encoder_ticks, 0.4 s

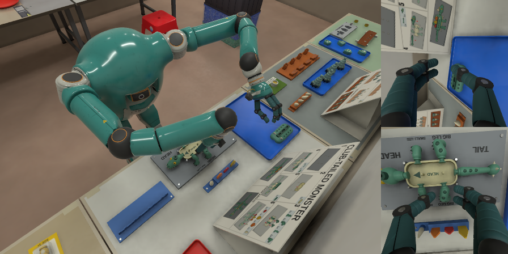R joints 121 30 -67 69 103 -103 -21, 513 39 63, -25 3 -97, 2 100 3, 34, tips 0 -26 146, 12 26 147, -12 25 146. L joints 93 97 -54 122 -118 54 -118, 613 289 132, 76 -12 -64, -65 -4 -76, 24, tips 0 21 145, 12 -20 147, -12 -20 147. Torso joints 331. Base. Camera 795 -324 777, -44 42 -79, 67 74 3
3421,2384,1285,2828,3218,881,1805,34,0,-26,146,12,26,147,-12,25,146,3111,3148,1434,3432,710,2668,708,24,0,21,145,12,-20,147,-12,-20,147,331,0,0,2048

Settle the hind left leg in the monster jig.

3406,2380,1280,2828,3205,894,1801,34,0,-26,145,12,25,147,-12,25,146,3111,3147,1434,3432,710,2669,708,24,0,21,145,12,-20,147,-12,-20,147,331,0,0,2048
